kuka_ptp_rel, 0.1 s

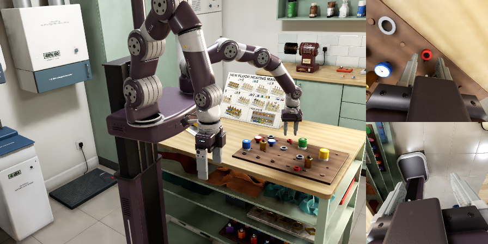R joints 13 15 18 128 0 18 -13, 330 -248 269, 0 0 -100, 0 -100 0, 94. L joints 44 69 25 47 -6 36 71, 416 554 66, -2 7 -100, 94 34 1, 38. Torso joints 908. Base. Camera 693 -1024 759, -46 81 -37, 88 48 -6

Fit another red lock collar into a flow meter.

L: PTP_REL {A1 -0.09, A2 1.49, A3 -0.29, A4 -0.94, A5 -0.05, A6 -0.25, A7 0.14}
